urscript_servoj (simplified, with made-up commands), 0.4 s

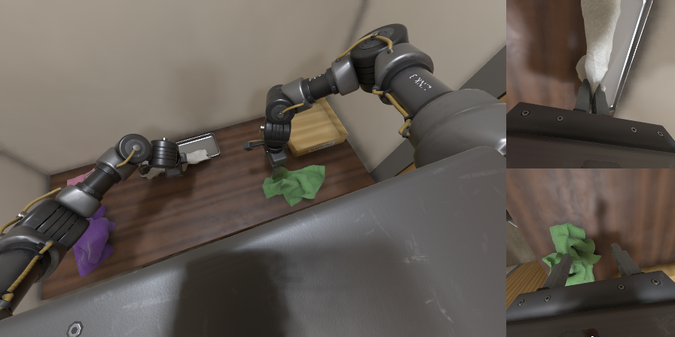R joints 74 27 -118 94 -55 -17 66, 456 -217 101, 0 1 -100, 100 -1 0, 70. L joints 43 15 -63 74 -55 -59 15, 576 106 94, 38 0 -92, 92 -11 38, 6. Torso joints 944. Base. Camera 110 -22 820, 43 -16 -89, -34 -94 0
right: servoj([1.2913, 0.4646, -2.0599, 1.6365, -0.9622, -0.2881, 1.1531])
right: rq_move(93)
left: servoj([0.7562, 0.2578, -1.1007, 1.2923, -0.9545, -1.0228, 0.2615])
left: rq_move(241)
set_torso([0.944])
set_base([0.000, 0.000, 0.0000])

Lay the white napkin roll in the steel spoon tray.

left: servoj([0.7625, 0.2606, -1.1228, 1.2875, -0.9106, -1.0196, 0.2409])
left: rq_move(243)
